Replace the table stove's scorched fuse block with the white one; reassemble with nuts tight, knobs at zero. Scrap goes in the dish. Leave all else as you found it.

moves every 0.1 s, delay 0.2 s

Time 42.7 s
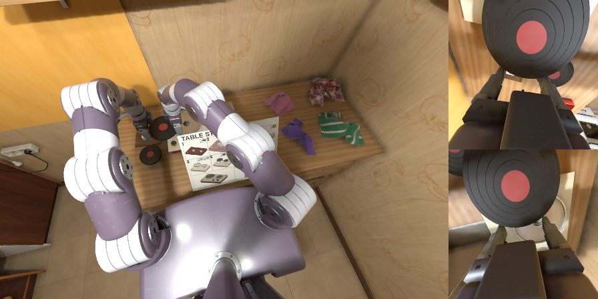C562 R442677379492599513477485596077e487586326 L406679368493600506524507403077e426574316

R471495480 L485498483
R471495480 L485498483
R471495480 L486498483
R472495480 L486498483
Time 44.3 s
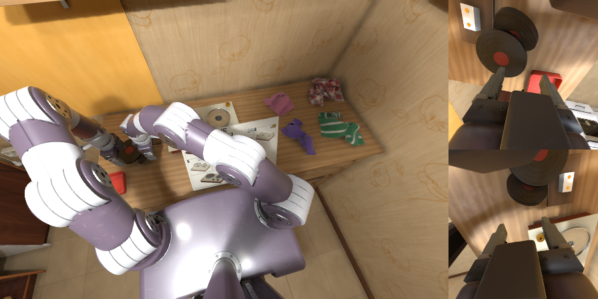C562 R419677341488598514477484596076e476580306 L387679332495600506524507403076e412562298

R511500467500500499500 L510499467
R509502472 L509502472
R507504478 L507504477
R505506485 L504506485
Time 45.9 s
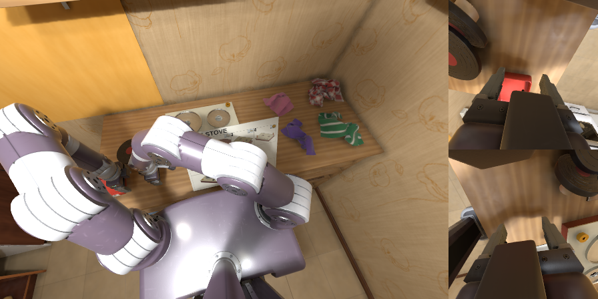C562 R425691319489598514477484596076e472581297 L393693309495600506524507403076e408569293

R502507498 L502507498
R501507499 L502506499
R501506500 L501505500
R501504500 L501504500
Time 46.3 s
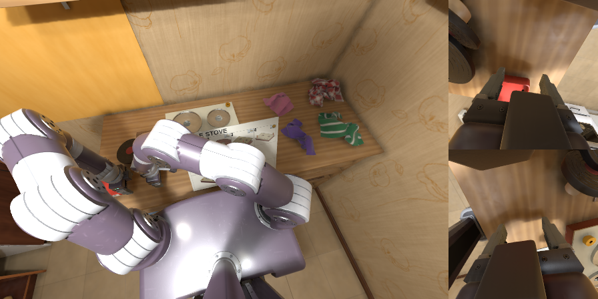C562 R425695318489598513477484596076e471584296 L393697309495600506524507403076e408572293

L501502499
R501500499
hold
hold
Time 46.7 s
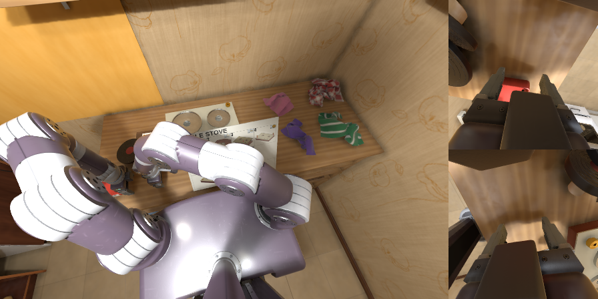C562 R425697318489598513476484596076e471585297 L393699308495600506524507403076e408574293

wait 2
L501499500
R501499500 L502499501
hold
R502499500 L502499500
hold
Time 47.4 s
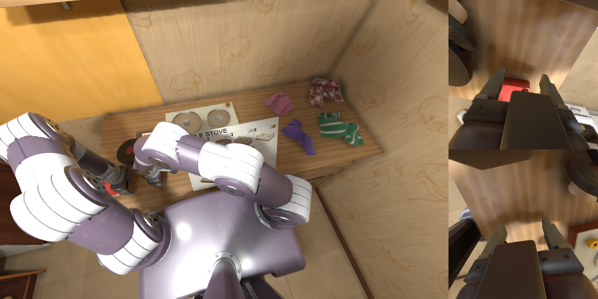C562 R425697318489598513476484596076e471585297 L393699309495600506524507403076e408574294

hold
R500492499 L501493499
R499483500 L501487499
R498475502 L500478501
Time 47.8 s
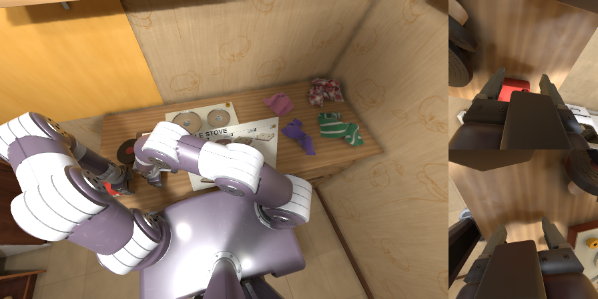C562 R425697318489598513476484596076e471584297 L394699309495600506524507403076e408573293

R498471506 L497471505
R495474519 L490470513499500500500
R493481533 L482475522498500499500
R492486543 L473481532498500498500
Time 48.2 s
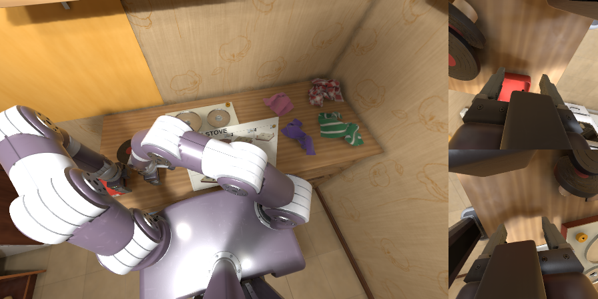C562 R424686321489598514477484596076e474578298 L392689311495600506524507403076e410565292

R492488547 L468485539498501498500
R495491549 L467487542498501499500
R499493547 L468489542498500499500
R502495539 L472492542499500499500
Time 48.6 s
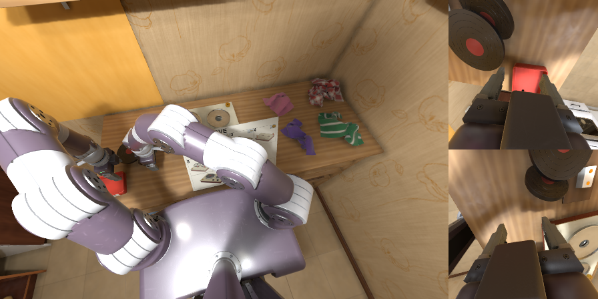C562 R420681339489599513476485596076e475582308 L381682324498600503524503403076e407567296

R502497528 L477495539499500499500
R502498514 L483497530
R501498504 L490498520500500500500
L496499509
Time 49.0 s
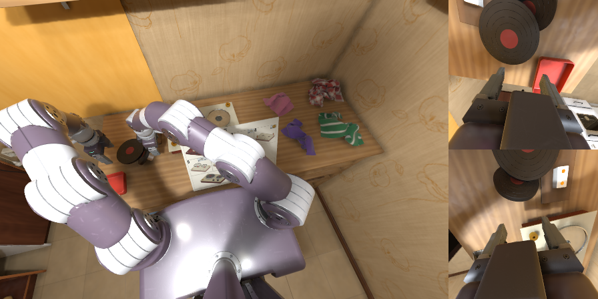C562 R420679353489599513476485596076e477587314 L369679341500600500524500403076e403576303

hold
hold
hold
L501499500
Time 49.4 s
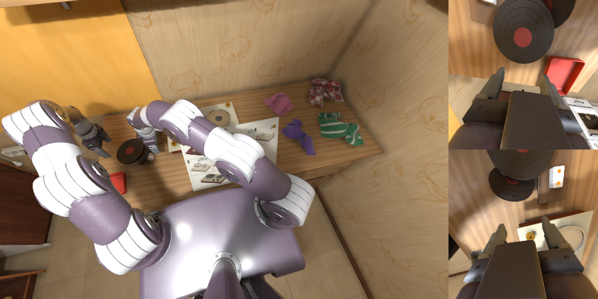C562 R420679354489598514477484596076e477586314 L367679345500600500524500403076e403578304

hold
hold
hold
L504500500500494499492
L507501502500485498500
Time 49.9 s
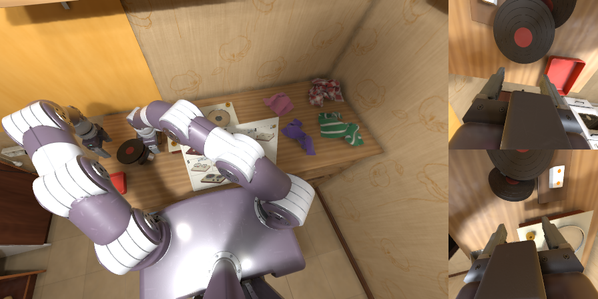C562 R420679354489598514477484596076e477586314 L367679345500600500524500403076e403578304

L511504504499474498500
L514506505499464497500
L517508507498456496500
L519508507497453495500
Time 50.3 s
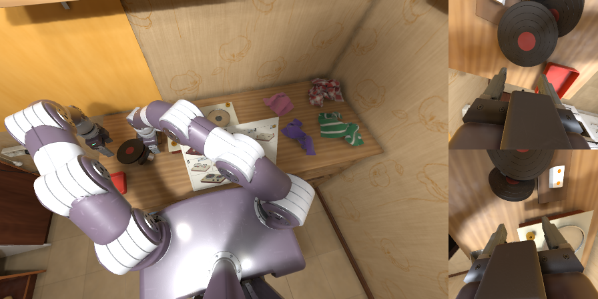C562 R420679354489598514477484596076e477586314 L370681347502600499549498413068e403580306

L519508508496452495500
L519509507496452496500
L518509507495454496500
L517509506495458496500
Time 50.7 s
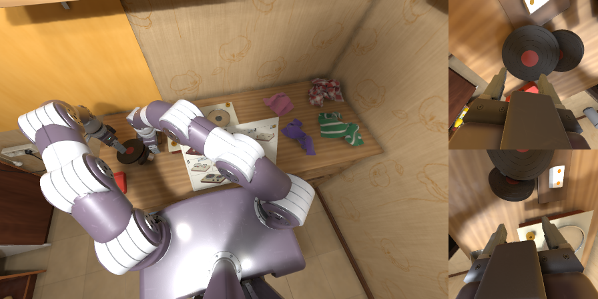C562 R420679354489598514477484596076e477586314 L377685350510600498593490464068e405584309

L514510505496467497500
L511513503497478498500
L507513501499489499500
L505512500
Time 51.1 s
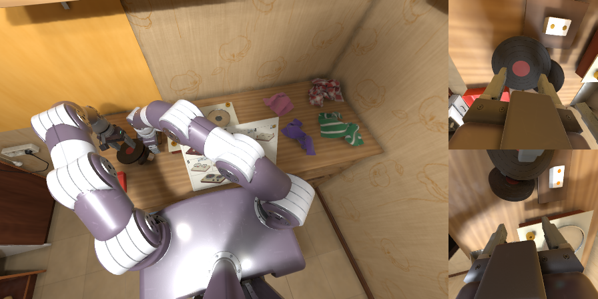C562 R420679354489598514477484596076e477586314 L383689353515599497597486518068e405588311

L503507499500500500500
L502504499
hold
hold
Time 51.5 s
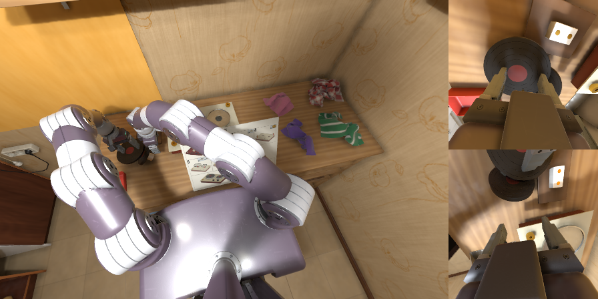C562 R420679354489598514477484596076e477586314 L384694353516599497596485524068e405591312

hold
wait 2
L501500499
L502503499
L502505499
